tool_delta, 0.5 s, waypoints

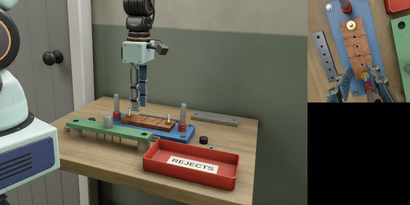R -37 263 799, 1 100 1, -36 1 -93, 36. Base. Camera 355, 1 31 95, 100 -3 0

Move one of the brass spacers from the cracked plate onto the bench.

R470508507499500500500 B500500500
